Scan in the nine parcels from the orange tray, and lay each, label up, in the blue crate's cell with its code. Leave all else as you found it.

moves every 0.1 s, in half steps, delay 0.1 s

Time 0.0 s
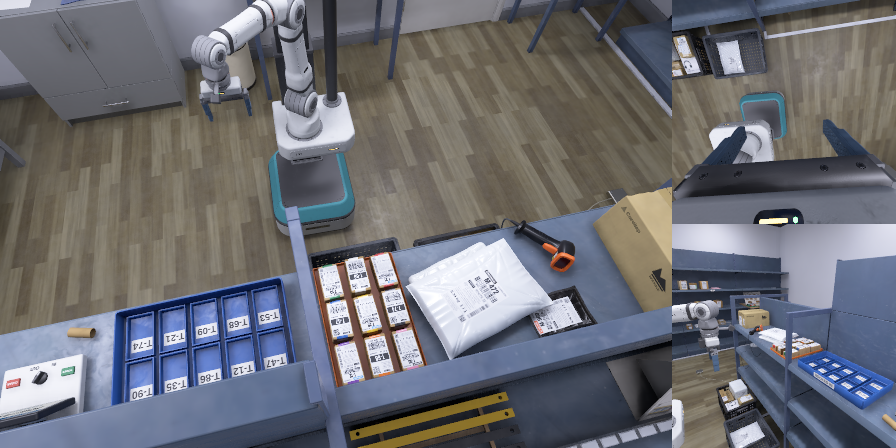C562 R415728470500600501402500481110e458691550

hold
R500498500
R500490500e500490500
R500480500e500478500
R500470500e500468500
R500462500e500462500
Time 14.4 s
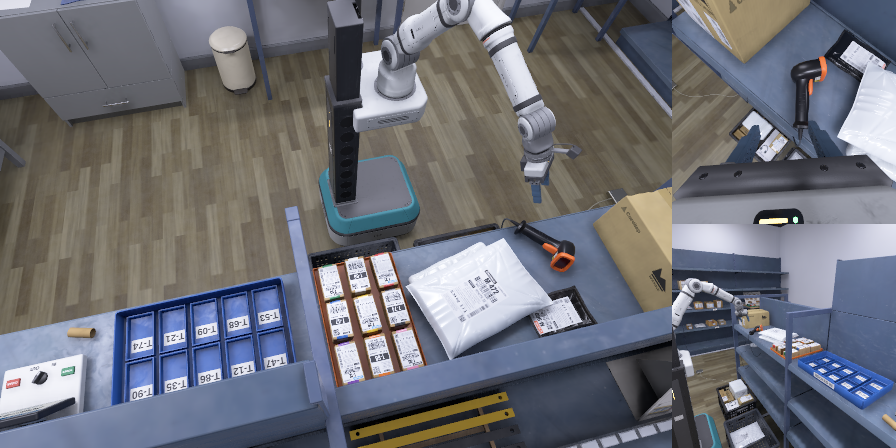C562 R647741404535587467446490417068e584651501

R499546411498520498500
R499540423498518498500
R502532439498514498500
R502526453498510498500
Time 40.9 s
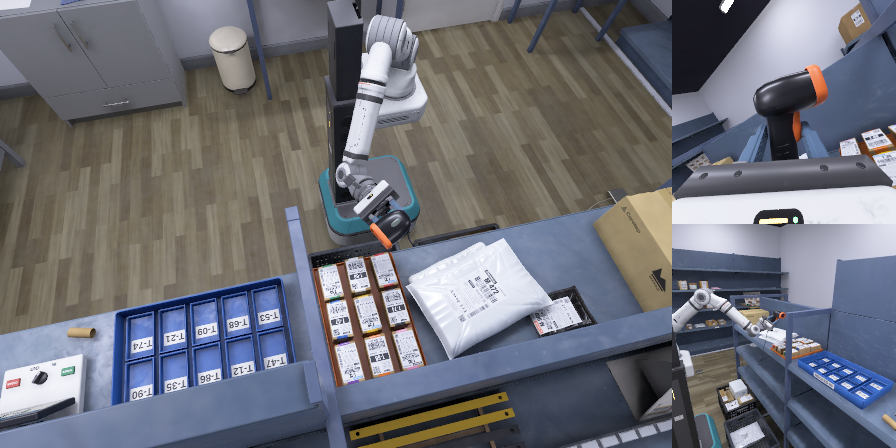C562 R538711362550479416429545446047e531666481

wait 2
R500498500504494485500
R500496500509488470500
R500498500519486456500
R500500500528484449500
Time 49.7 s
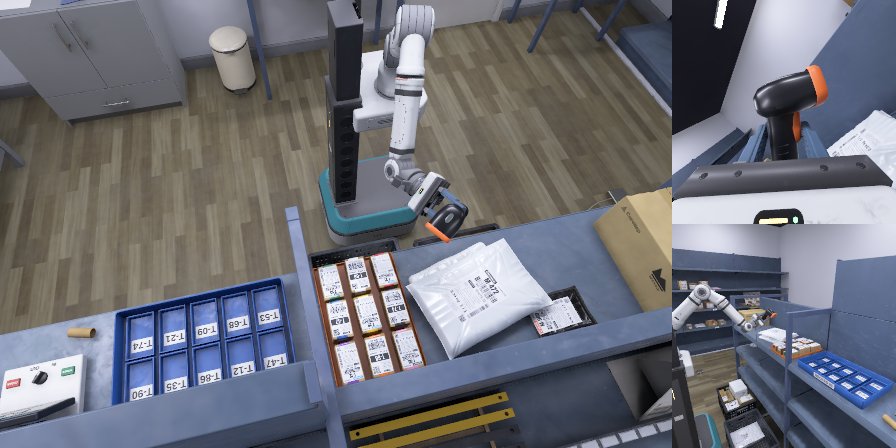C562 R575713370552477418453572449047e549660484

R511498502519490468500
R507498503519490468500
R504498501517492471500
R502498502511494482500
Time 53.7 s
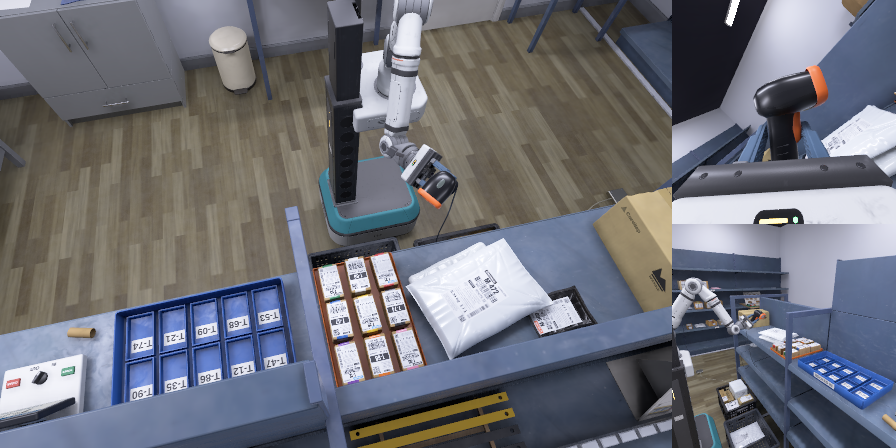C562 R571713394552475418448567447047e547651494

R497500519519490470500
R497500517517490471500
R498498511517492471500
R499500506517492471500
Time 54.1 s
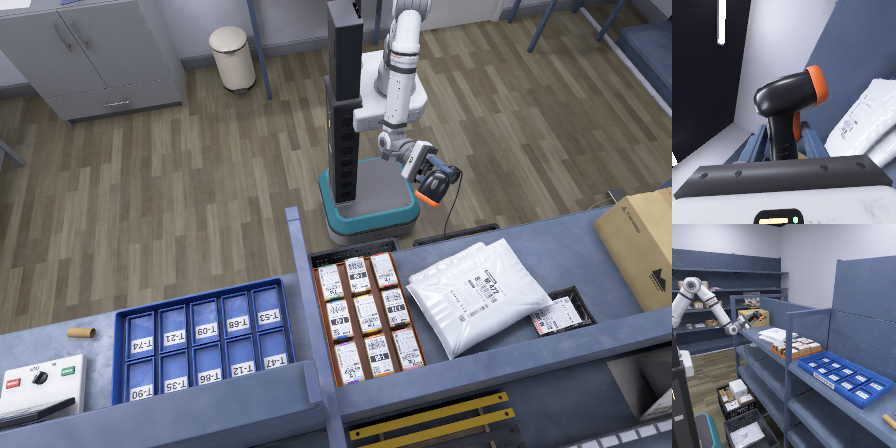C562 R571713398552475418469584455047e547649496

R500500502511494482500
R500500500
hold
R500498500500500500500
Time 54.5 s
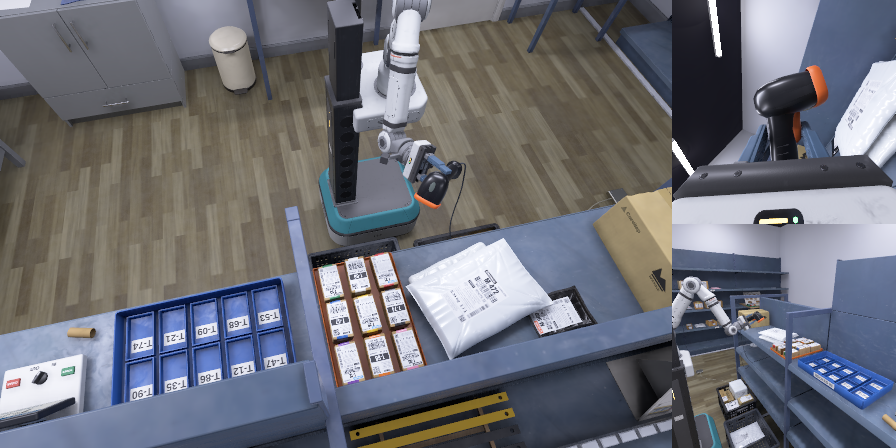C562 R571713398552475418479589460047e547649497

hold
hold
hold
R500500502500500500505
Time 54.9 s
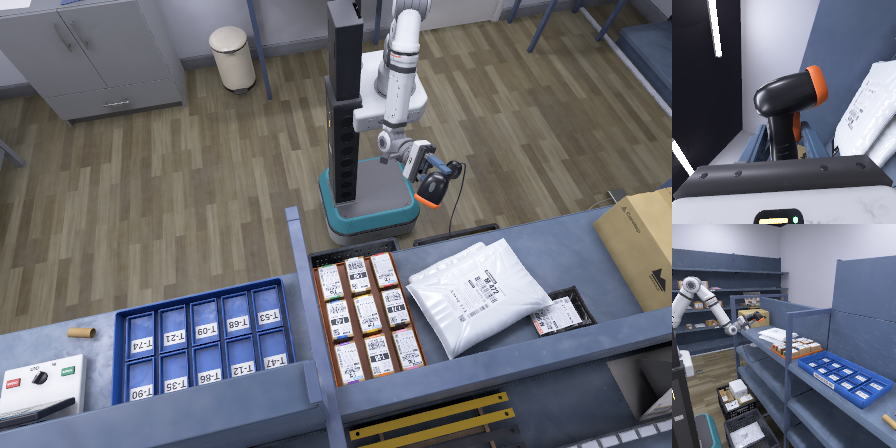C562 R570713398552475418480589460047e547649497

hold
hold
R500498500500500500505
R500498500500500500505
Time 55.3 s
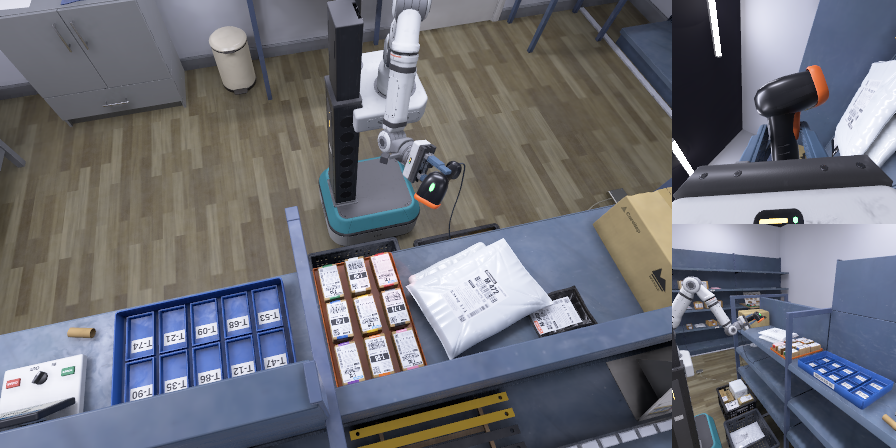C562 R571713398552475418479589460044e547649497

hold
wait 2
R500500500492504511509
R498498498484508525500
R493498497481510530500
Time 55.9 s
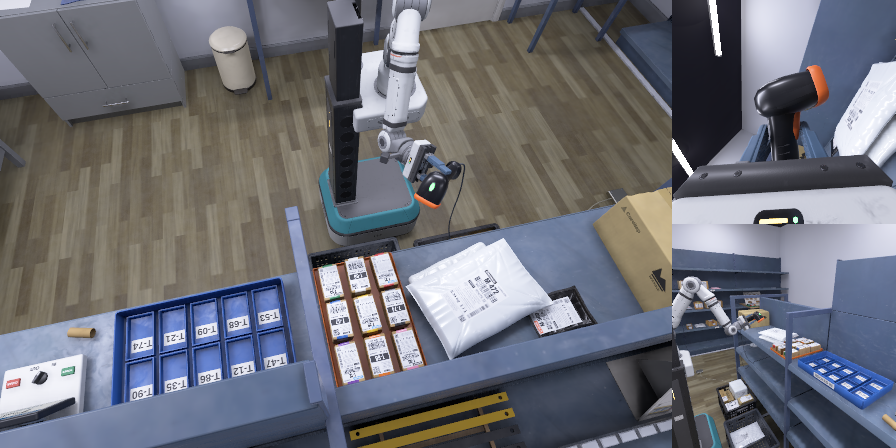C562 R570713398552475418476588459044e547649497

R489498498481510532509
R488498498481510532509
R488498498481510532509
R485498496481510530509
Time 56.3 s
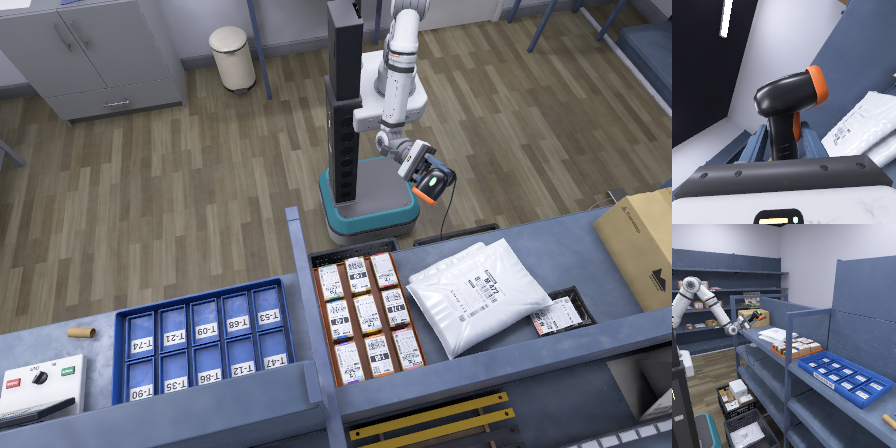C562 R568713398551475418454573449046e546649497

R483498495481508530509
R479496495481508530509
R479496495481510530509
R479496495487508522500
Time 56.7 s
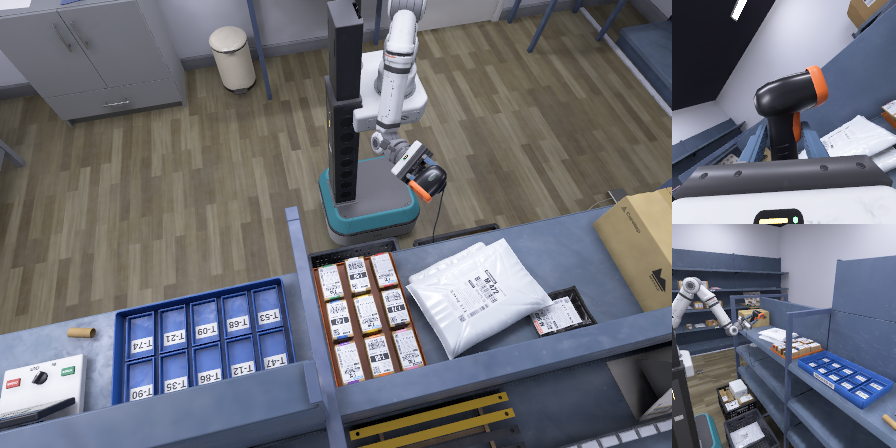C562 R565713397552475418437553444047e544650496

R479498495494504511509
R477496496498500502500
R479496493503498493509
R479496493511494482500
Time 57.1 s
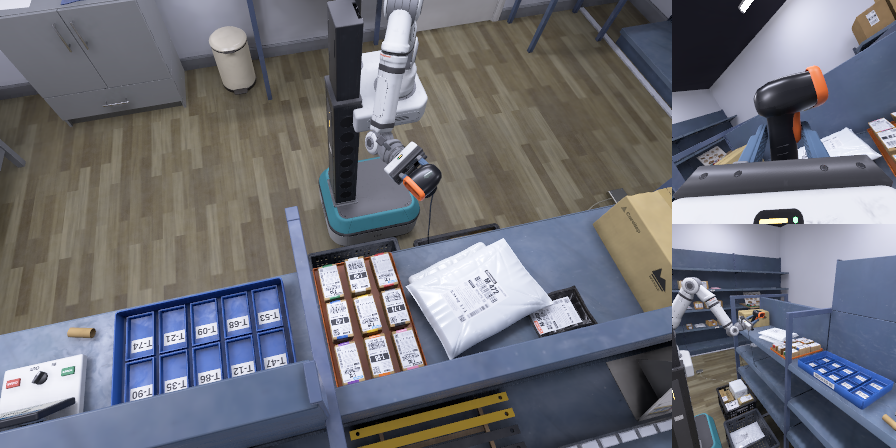C562 R560712396552476418430543443047e541650496

R479496495516492473500
R479496495519492470500
R483498495519492470500
R485498496519490470500
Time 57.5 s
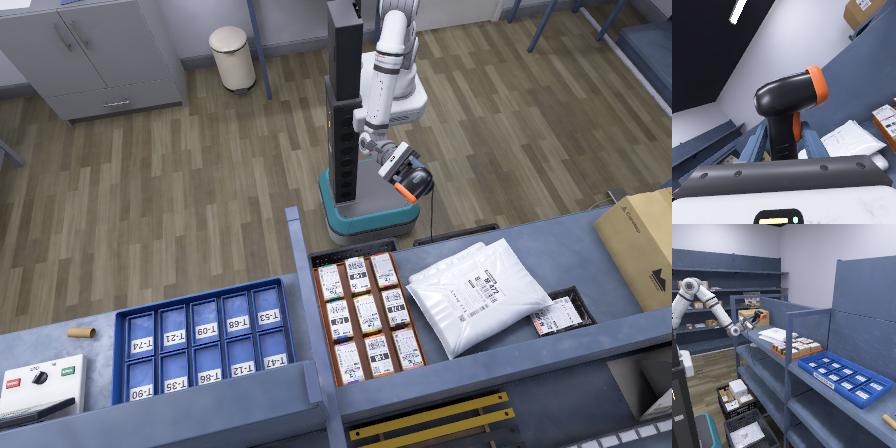C562 R556712395551476418441560445047e539650496

R485498496519490468500
R486496498519490468500
R489498498519492468500
R494498499519492470500
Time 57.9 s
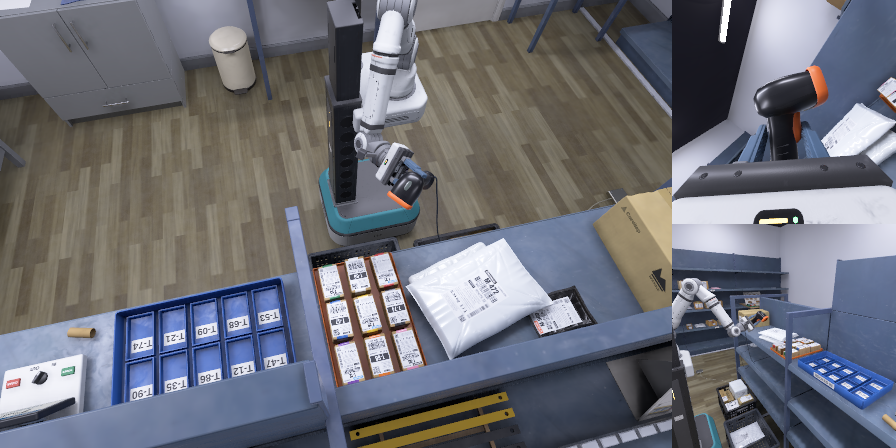C562 R552711394552476418461578452047e538651496

R496498499517492471500
R498498500511494482500
hold
hold
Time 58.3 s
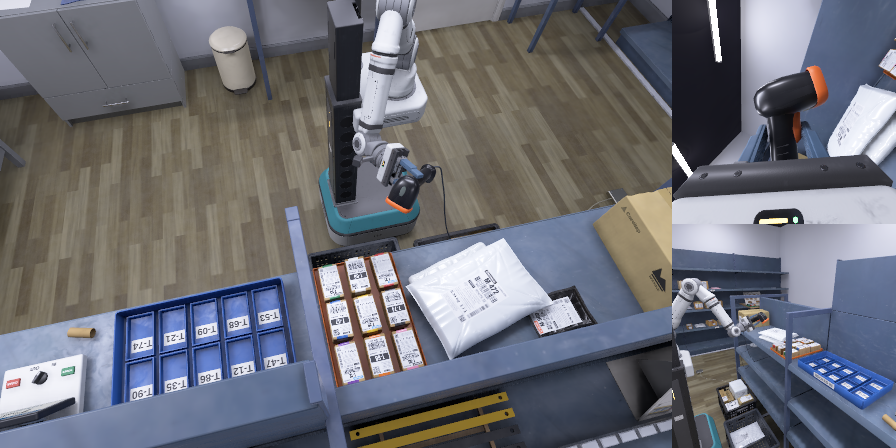C562 R551711394551476418479590461047e537651496

hold
hold
R500498500500500500505
hold
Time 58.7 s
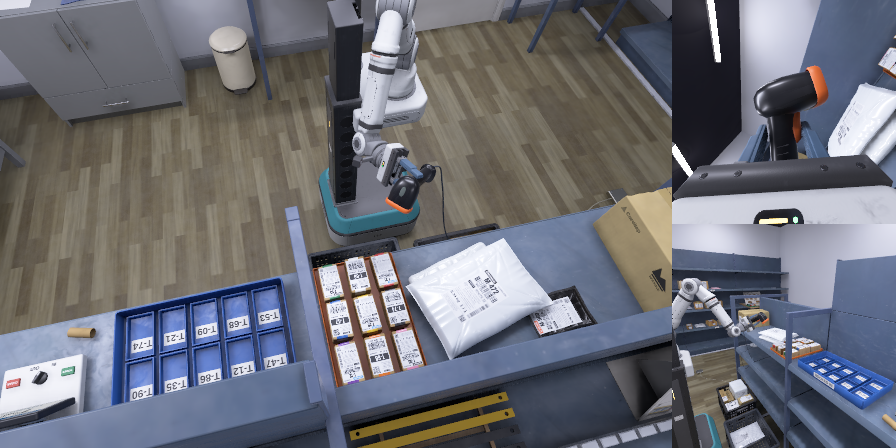C562 R551711394551476418479590461047e537651496

hold
R500500500498500500505
hold
hold
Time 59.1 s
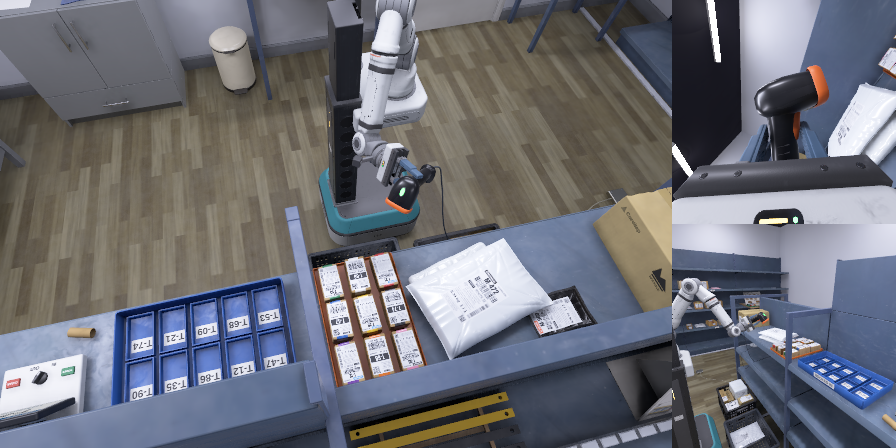C562 R551711394552476418479589461044e537651496

hold
hold
R500500500492504511509
R498500500484508525500
R494500499481510530500
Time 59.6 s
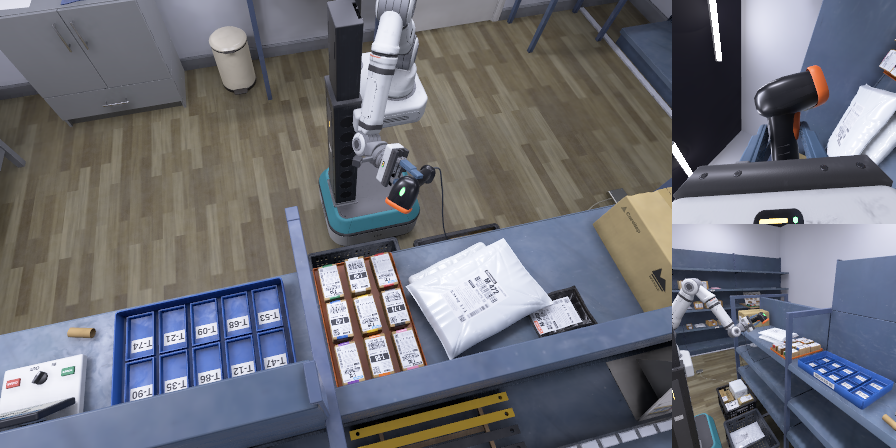C562 R551711394551475418476588459044e537651496

R491500497481510530509
R488500498481508532500
R485500496481508532509
R483500497481510530500
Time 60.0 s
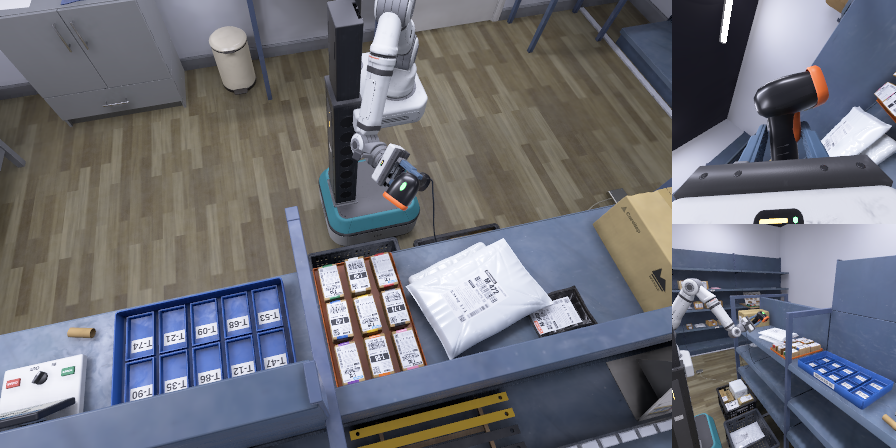C562 R549712393552475418454573449046e536652495

R483502497481510530509
R481502495481510532500
R479502495483510529509
R479502495487506520500
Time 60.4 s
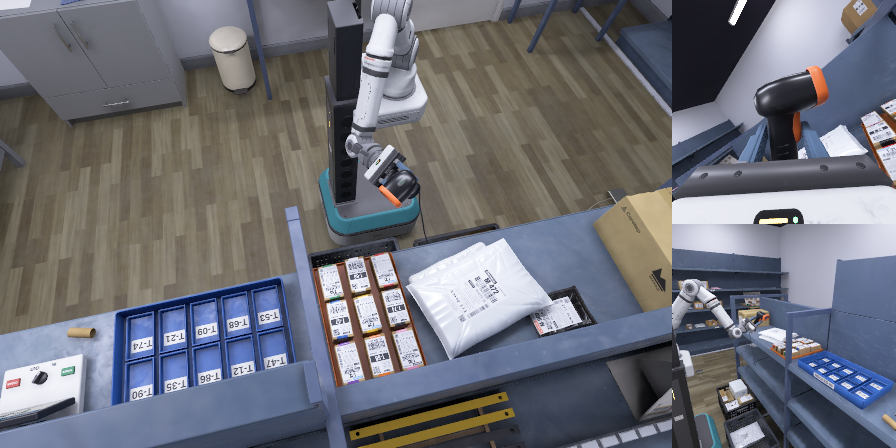C562 R546712392552476418436553444047e534653495

R479502495494502511509
R479502495500500502500
R477502496503498493509
R479502495510496484500
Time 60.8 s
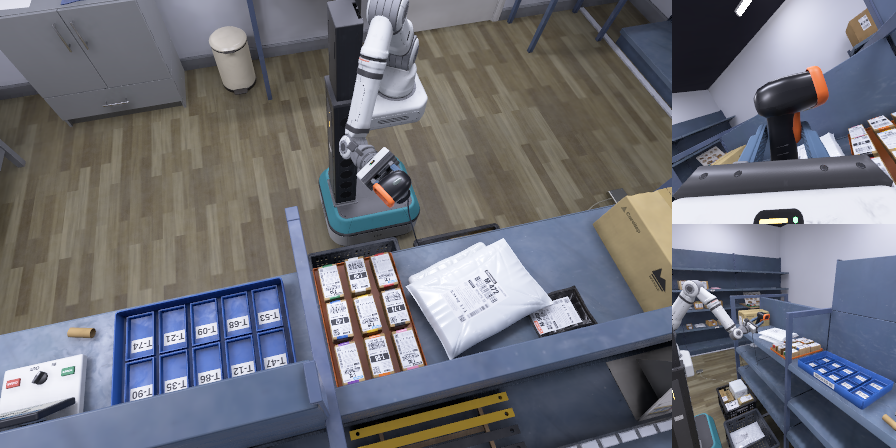C562 R541713391552476418430543443047e531654494

R479502495516492475500
R481502495519490468500
R481502495519490468500
R483502497519492470500
